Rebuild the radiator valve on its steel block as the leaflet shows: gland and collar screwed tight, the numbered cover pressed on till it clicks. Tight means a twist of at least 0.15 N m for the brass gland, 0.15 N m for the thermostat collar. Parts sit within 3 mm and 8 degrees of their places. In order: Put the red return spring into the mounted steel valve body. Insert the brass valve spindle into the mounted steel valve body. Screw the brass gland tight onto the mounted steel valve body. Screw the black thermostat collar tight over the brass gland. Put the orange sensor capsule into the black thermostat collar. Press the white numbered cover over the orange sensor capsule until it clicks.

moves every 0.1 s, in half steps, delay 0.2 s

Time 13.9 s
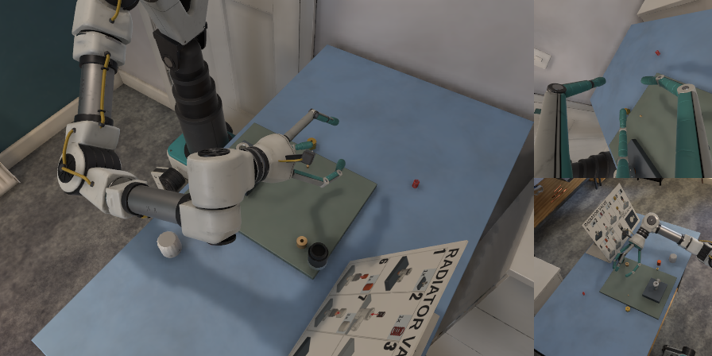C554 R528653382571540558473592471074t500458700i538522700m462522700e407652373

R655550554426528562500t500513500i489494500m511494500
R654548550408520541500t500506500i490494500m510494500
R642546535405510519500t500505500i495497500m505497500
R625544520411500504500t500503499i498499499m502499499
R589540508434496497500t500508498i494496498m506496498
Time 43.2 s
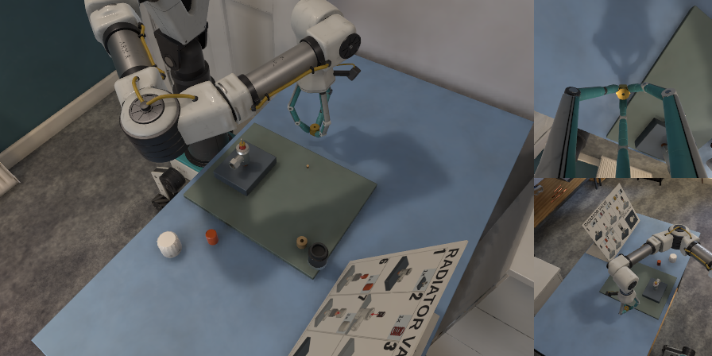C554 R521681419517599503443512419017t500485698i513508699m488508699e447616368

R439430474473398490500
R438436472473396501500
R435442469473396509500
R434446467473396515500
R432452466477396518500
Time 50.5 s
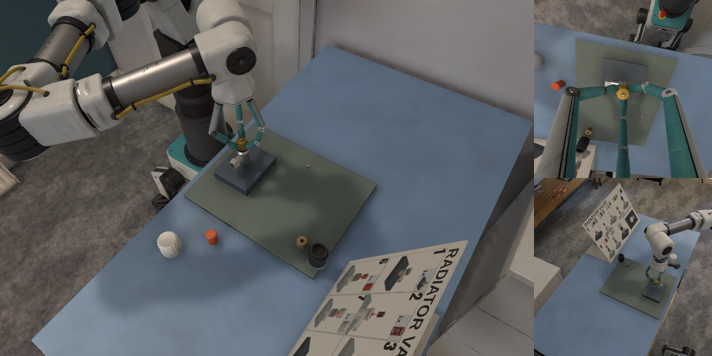C554 R478667399488599500584511554019t500484698i514509700m487508700e398605361

R501498504500390500500t500497499i502500499m499501499e492498501
R501496504500370500500t500496500i503501500m498502500
R499496504500362500500i503501500m498502500
R499496504500360500500t500500501
R499498504498358501500t500500501m497501500
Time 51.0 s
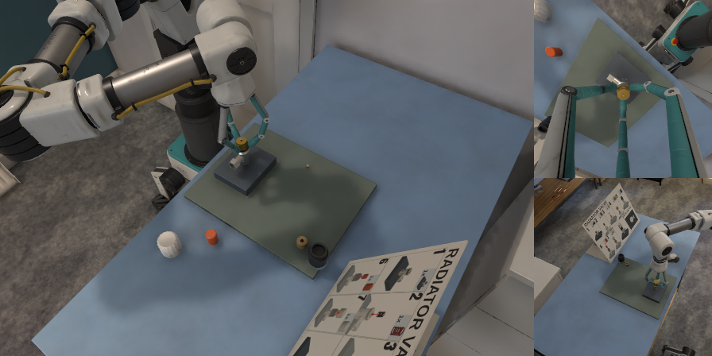C554 R477668398490599493541511590027t500480697i517511699m483510699e398605361

R501498504498358501500t500499501i501500500e496502499
R499498504498358501500t500498501
R499498504500358500500
R499496504500358500500t500499500
R499498503500358500500t500499500e490500501
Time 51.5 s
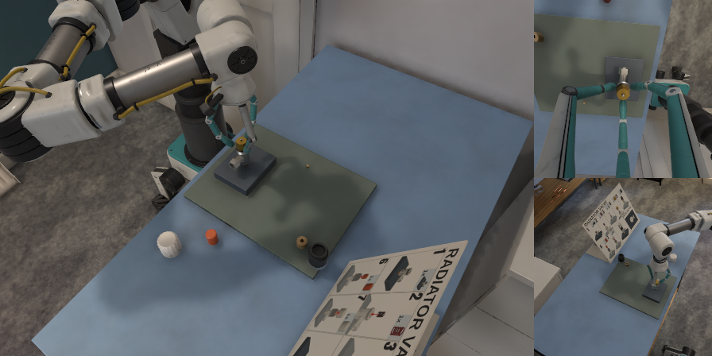C554 R476667397500599487447511584032t500478699i520512699m480512700e398605361

R499496503500358500500
R499496503500358500500
R499498503500358500500
R499498503500358500500
R501498502500358500500e492500501
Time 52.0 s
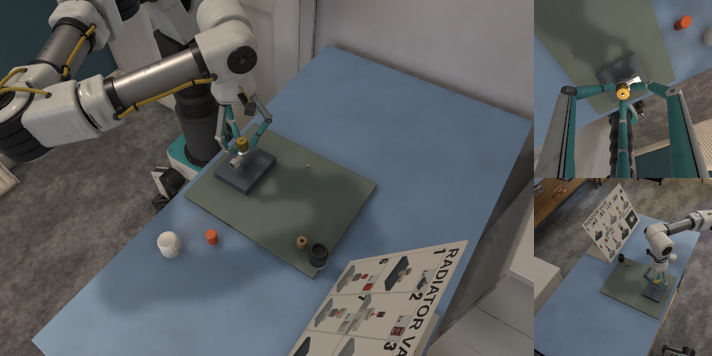C554 R477667396511599494401511501033t500477699i520512699m480512700e398605361

R501496502500358500500
R501496502500358500500
R499496503500358500500
R499498503500358500500
R499498504500358500500e492500501
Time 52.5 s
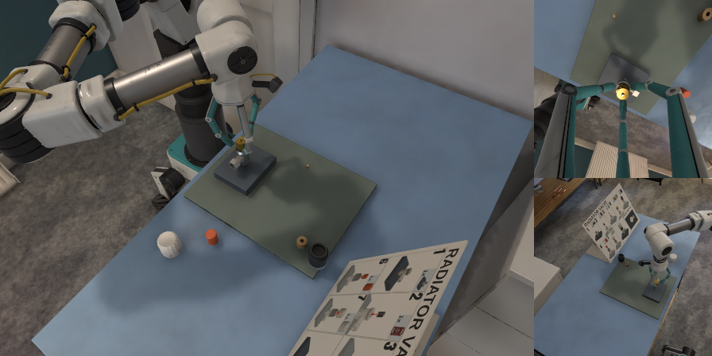C554 R478667396511599506445511417033t500477699i520512699m480512700e398606361

R499498504500358500500
R501498504500358500500
R501498502500362500500
R501498502500378500500
R499498503500400500500
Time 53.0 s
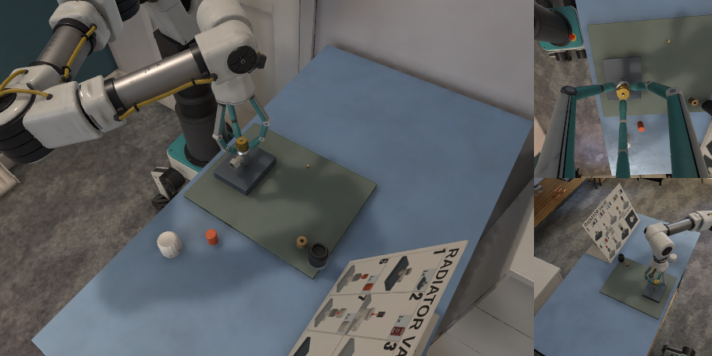C554 R479667397501599513540511409033t500477699i520512699m480512700e398606361

R499496504500434500500
hold
R499496504500486500500
hold
hold
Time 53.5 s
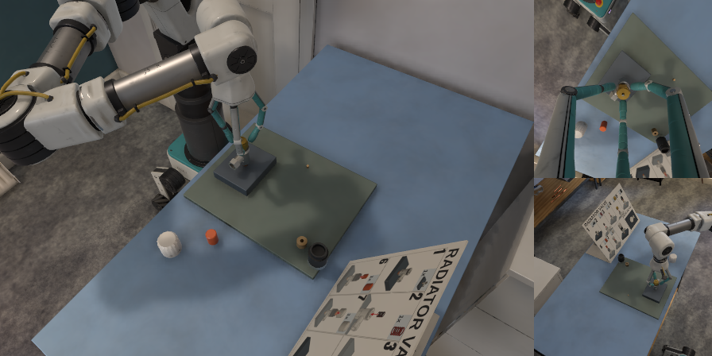C554 R479667398494599511587511451033t500477699i520512699m480512700e399607361

R501498502
hold
Rt500505500i496497500m505497500
hold
Rt500505500i496497500
Rt500505500i496498500m505497500
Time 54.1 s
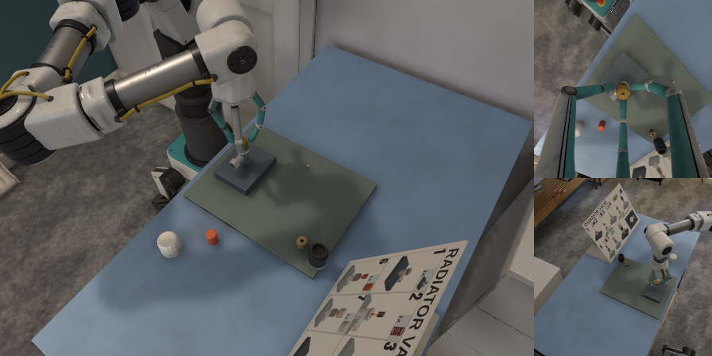C554 R479667398493599511588511453031t500478699i519511699m481511700e399607361

R499498504500516500500t500505500i496498500
R501498504500540500500t500501500i499499500m502499500e492494501
R501498504500572500500t500510496i487492495m514492494
R501498502500602500500t500520491i474485488m526484487
R499498503500624500500t500528488i466482483m534479482
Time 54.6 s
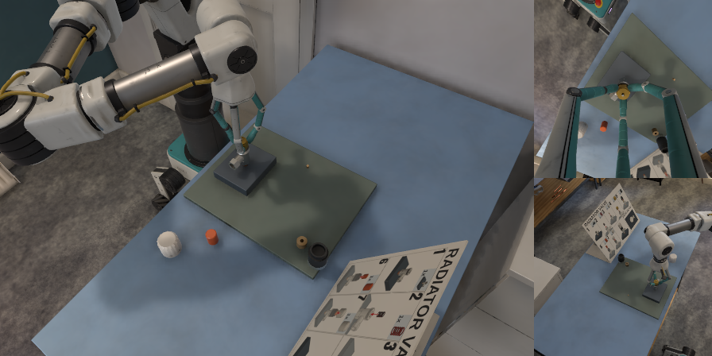C554 R479667398494599512584511446021t500483700i515509700m485509700e399607361

R499498504498636501500t500527489m532479483
R499496504498640501500e489496499
R499496503500642500500t500525490
R499496503500642500500m531478483
R499496503500642500500
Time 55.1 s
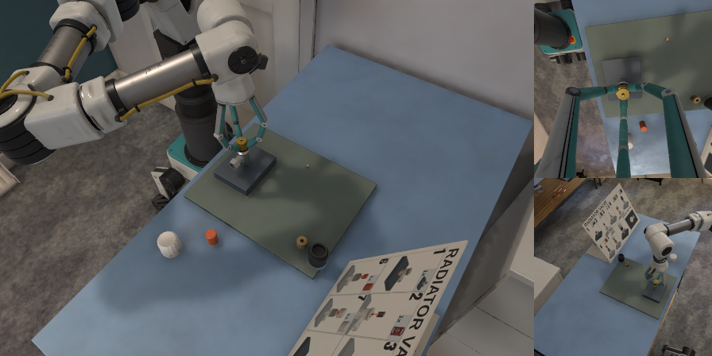C554 R479667397504599512517511402017t500485698i514507699m488509699e399606361

R499496503500642500500
R499496503500642500500i466484483e492494503
R499498503498642501500
R499496503498642501500
R499496503498642501500
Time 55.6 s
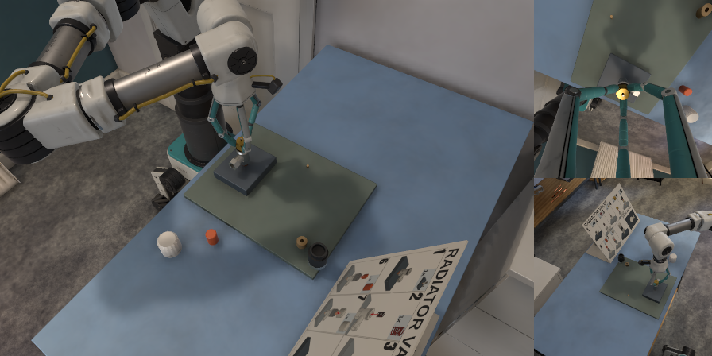C554 R478667396512599503427511432017t500485698i514507699m487508699e398606361

R499496503500644500500
R499496503499644498500
R499496503499642498500e488492502
R499496504500642500500
R499496504500642500500
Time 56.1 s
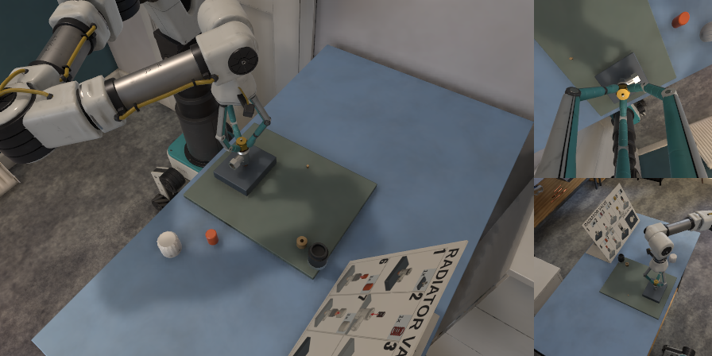C554 R477668396509599491404511525017t500485698i513507699m487508699e398606361

R499496504500642500500
R499496504500642500500
R499496504500642500500
R499496503500642500500e494496502
R499496504500642500500
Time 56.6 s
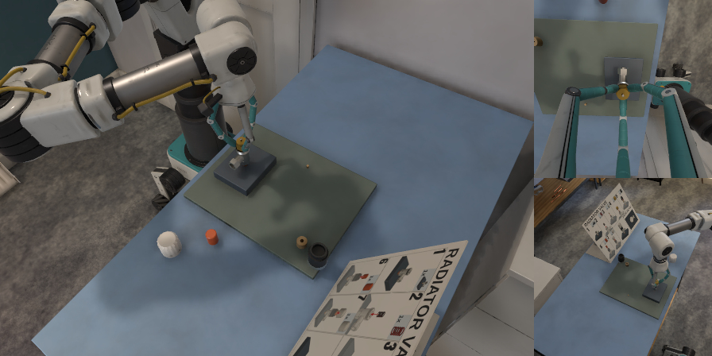C554 R476668398498599488469511594017t500485698i513508699m487508699e398605361

R501496504500642500500i467484484m532477483
R501496504500632500500
R501496504500610500500
R499496504500578500500
R499496503500544500500
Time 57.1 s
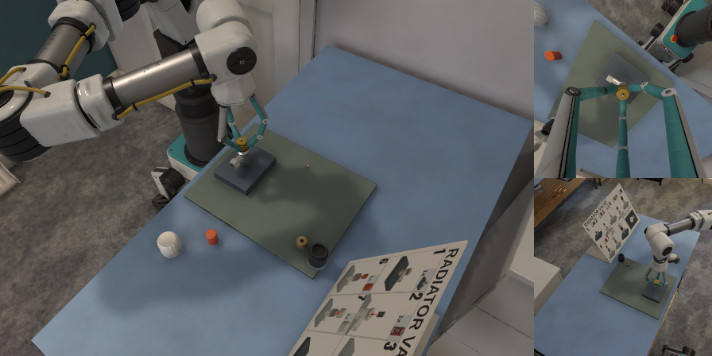C554 R477668399488599495561511578017t500485698i513508699m487508699e398605361

hold
hold
hold
hold
hold
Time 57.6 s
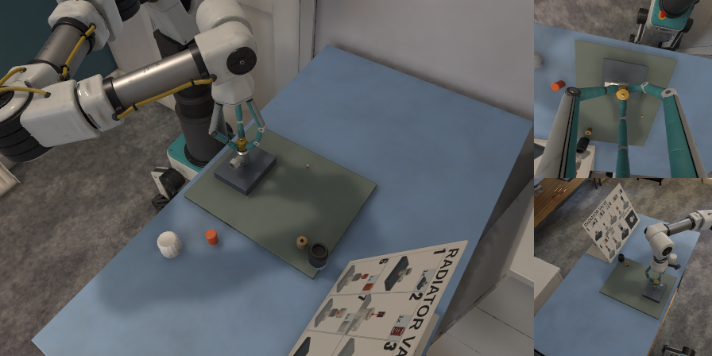C554 R478668399487599500584511553017t500485698i513508699m486508699e398605361

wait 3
Ri468482484m533479482
hold
hold
Rt500513496i483491493m517489493
R499494503500494500500t500499500i499500500m500500501
R499494503500474500500i501500500m499500500
R501496502498450501500t500499500i501501500m499500500e494498500
R501496504498418501500t500499500i501500500m499501499
R501496504498390501500t500498500i502501500m499501500
R499498504500372500500t500494500i505502500m496503500
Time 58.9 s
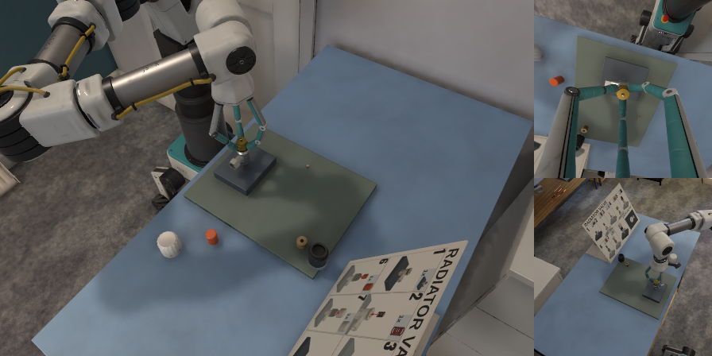C554 R477667399488599498577511562022t500483699i515510699m484509700e398605361

R499498503500362500500t500494500i506502500e490500501
R499498503500360500500t500495501i503501500
R499498503500358500500t500499501
R499498503500358500500t500501500
R499498503498358501500
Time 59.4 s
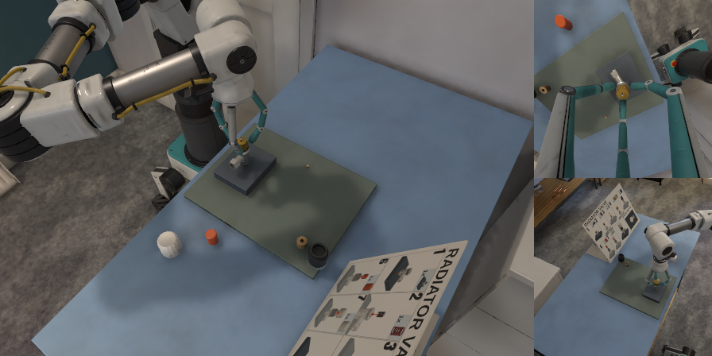C554 R476667398493599489503511599034t500476699i521512699m480511700e398605361

R499498503498358501500t500501500e496502501
R501498504500358500500
R501498504500358500500
R499498504500358500500e494498502
R499498503500358500500
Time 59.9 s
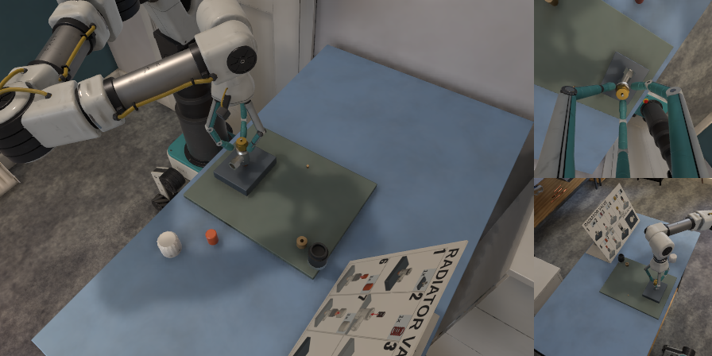C554 R476667397505599488418511557034t500477699i520512699m480512700e398605361

R499496503500358500500
R499498503500358500500
R501498502500358500500
R501496502500358500500e492500501
R499496504500358500500
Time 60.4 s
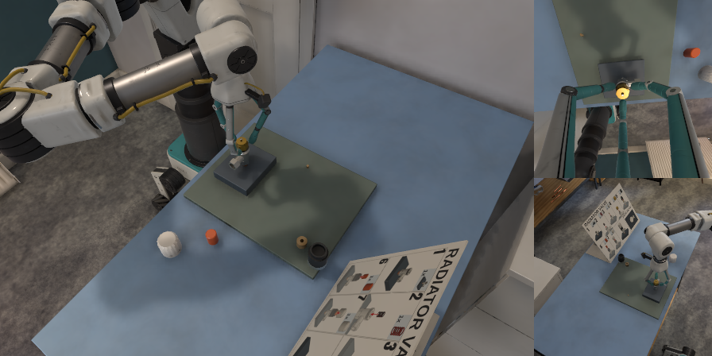C554 R477667396512599498408511462034t500477700i520512699m480512700e398606361

R499498504500358500500
R499498504500358500500
R501498502500358500500
R501498502500358500500e494500502
R501498502500358500500
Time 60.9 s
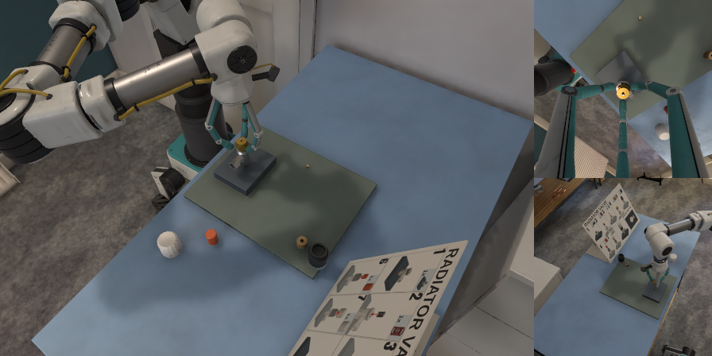C554 R479667396508599509482511402034t500477700i520512699m480512700e398606361

R499498503500362500500
R499498504500376500500
R499498504500398500500
R501498504500434500500
hold
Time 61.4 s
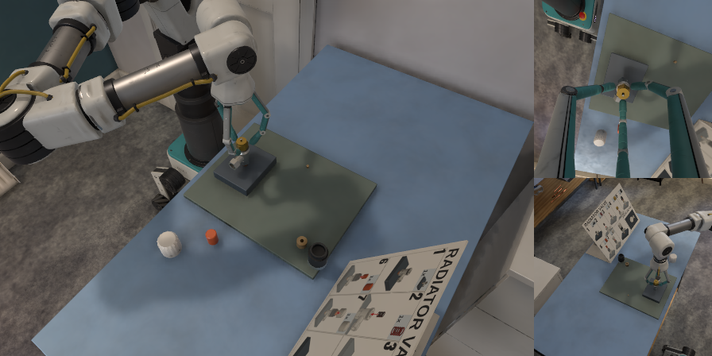C554 R479667398497599512570511430034t500477700i520512699m480512700e398607361

hold
hold
R499496503
hold
Rt500505500i496497500m505497500
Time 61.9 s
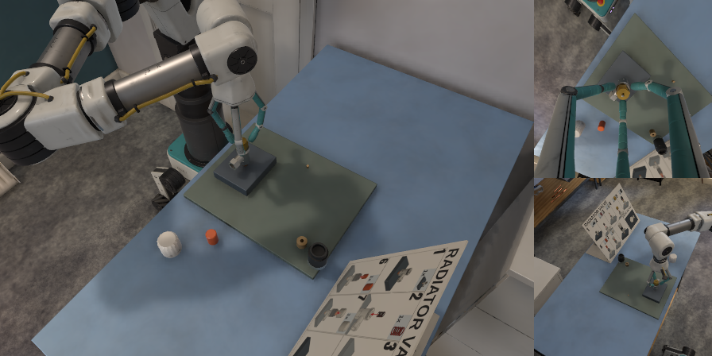C554 R479667398493599511587511453034t500477700i520512699m480511700e399607361

hold
Rt500505500i496498500m505497500
Rt500505500i496498500m505497500
R501498502500514500500t500505500i496498500m505497500
R501498502500540500500t500501500i500499500m501500499
R501498504500572500500t500510496i488493495m514492494e492494501
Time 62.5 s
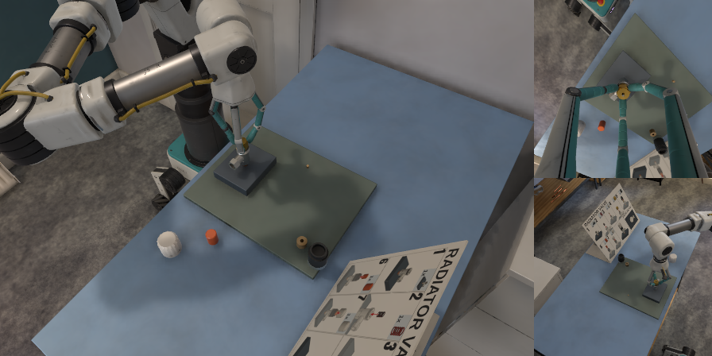C554 R479667398494599511587511452021t500483700i516509700m485508700e398607361

R499498504500602500500t500520492i475487489m525485488
R499498504500624500500t500524490i470485486m529482486
R501498504500636500500t500519493i476488490m524485489
R501498502500640500500i476488490m523484489
R501496502500642500500e494498502
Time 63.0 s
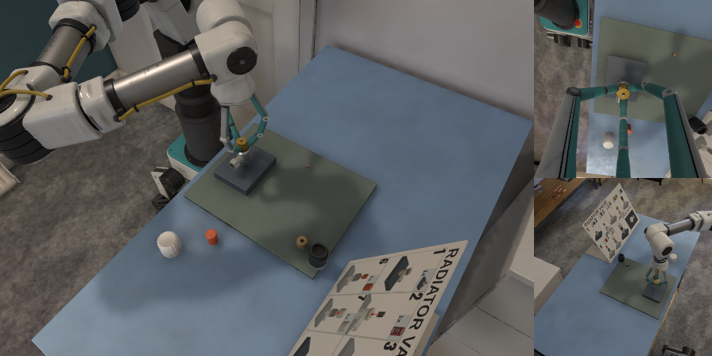C554 R479667397501599513545511411018t500485699i514508699m487509699e398606361

R501496502498642501500t500521492i472486488m527482487
R501496502498642501500t500523491i469484486m530480485
R501496502500642500500t500526490i466483484m533479483e490494501
R499496503499642498500
R498496501499642498500
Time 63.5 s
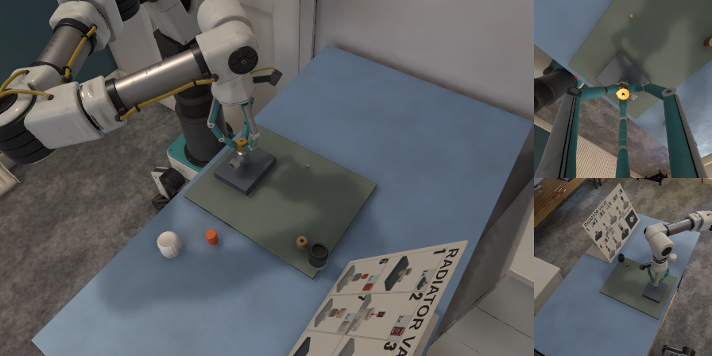C554 R478668396511599506450511414018t500485699i514508699m487508699e399606361

R499496503500642500500
R499496503500642500500
R499496503500642500500
R499496503500642500500e494494502
R499498503500644500500
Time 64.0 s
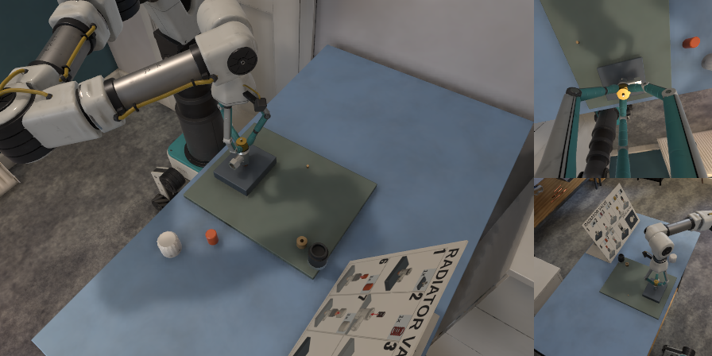C554 R477668396512599494401511495017t500485699i514508699m487508699e398606361

R499496503500644500500t500523491i471485486m529481485
R497498503500642500500t500520493i474487489m526482488
R499498503500642500500t500522492i472485487m529481486
R499498503500642500500t500520493i474486489m527483488e494496502
R499498503500642500500t500522491i472485487m529482486
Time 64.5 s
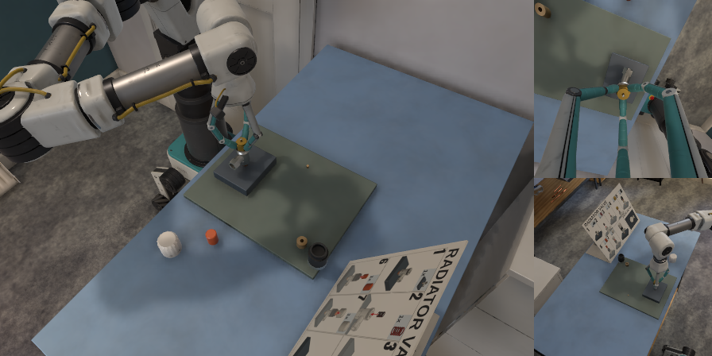C554 R476668397502599487442511581018t500485699i513508699m486507699e398605361

R499496504500642500500t500525490i469483485m532480484
R499496504500642500500t500526490i467482484m534479483
R499496504500642500500
R499496504500630500500e496496501
R499496504500610500500
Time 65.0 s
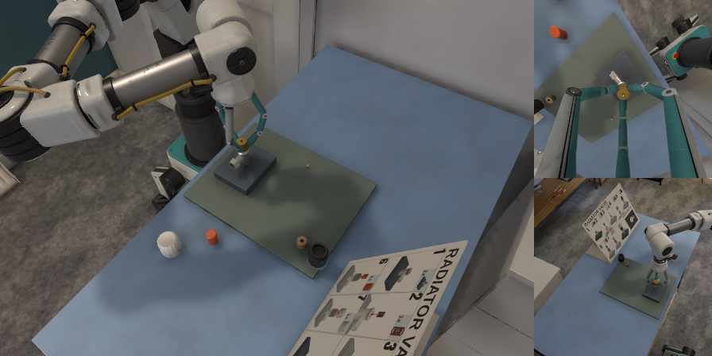C554 R477668398490599492537511592017t500486699i513508699m486508699e398605361

R501496504500578500500
R501496504500544500500t500518493i476487489m525484488
R501496504500520500500t500517494i477488490m524485489
Rt500518494
hold
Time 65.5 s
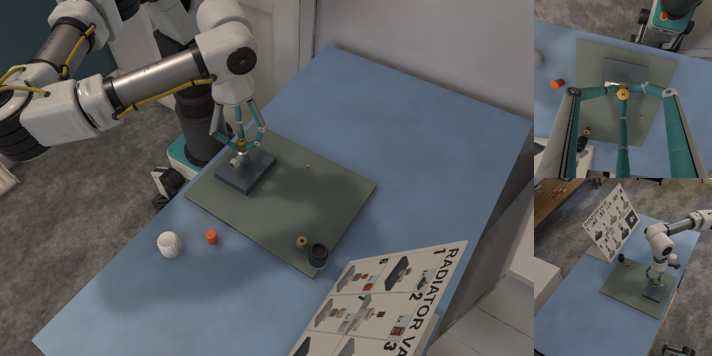C554 R478668399487599499583511554018t500485699i514508699m486507699e398604361

hold
R501496502500498500500t500514495i482491493m518488492
R501496502500492500500t500505499i494497498m506496498
R501496502500474500500t500499500i501500500m499500500
R499496503500450500500t500499500i501501500m499501500
R499498503500414500500t500499500i501501500m499501500
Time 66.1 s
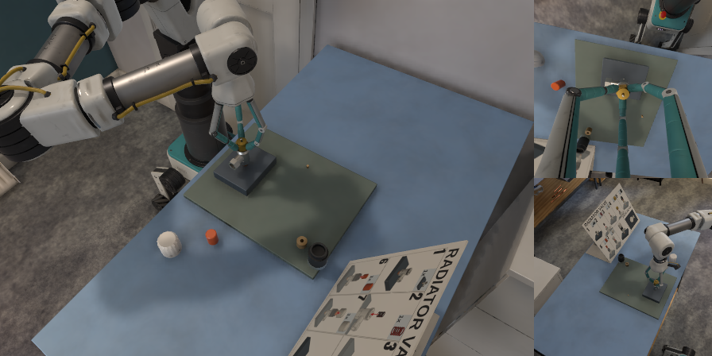C554 R478668399487599499583511554019t500484699i514508699m486507699e398604361

R499498503500386500500t500498500i502501500m499502500
R499498504498366501500t500495500i504502500m495503500e496500501
R499498504498358501500t500494500i505502500m495504500
R499498504498354501500t500496500m497503500
R499498503500352500500t500499500i501500500m500501500
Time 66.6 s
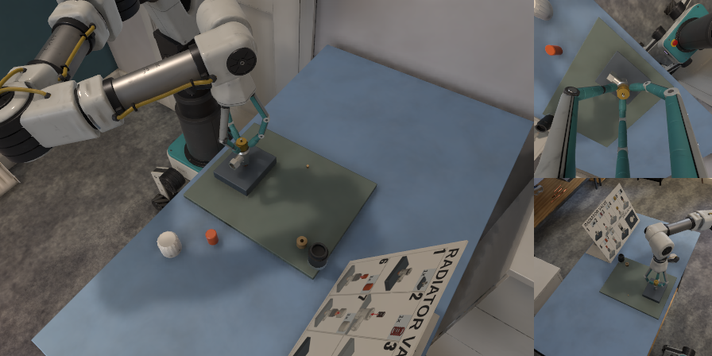C554 R477668398490599493539511591028t500480699i517511699m482509700e398605361

R499498503500352500500e490500501
R499498503500352500500
R499498503500354500500
R499498504500354500500
R499498503500354500500
